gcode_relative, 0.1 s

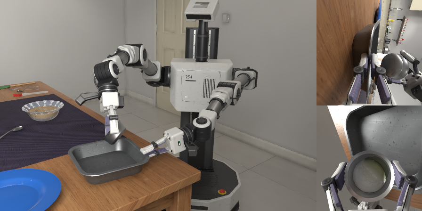R 838 -289 102, 53 20 -83, -73 -39 -56, 82. L 832 -180 44, 56 -81 -20, 12 -16 98, 5. Camera 1688 -40 474, -95 -11 -30, -12 99 1

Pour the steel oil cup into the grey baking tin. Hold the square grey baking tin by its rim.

T1 G91 G1 X0.0 Y-1.5 Z0.8 A3.5 B-0.2 C-0.1 S72.2
T2 G91 G1 X0.0 Y0.0 Z0.0 A0.0 B0.0 C0.0 S0.4
